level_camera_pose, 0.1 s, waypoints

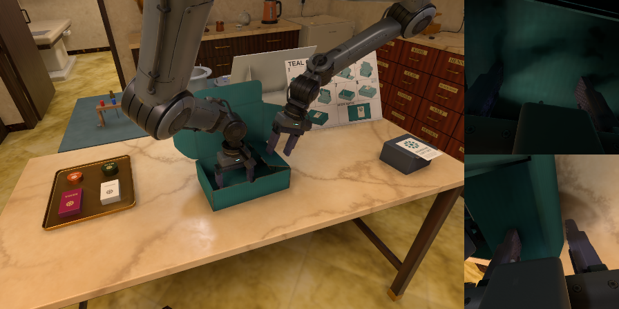R 130 504 748, -33 93 -13, 87 36 34, 59. L -16 587 692, 0 100 0, 93 0 37, 94. Base. Camera 1402, -2 57 82, 100 4 0
R532626437467593487587536534059 L496647423500600500593500537094 B500500500

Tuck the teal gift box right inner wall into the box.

R527628435466593487587536535060 L495649422500600500593500537093
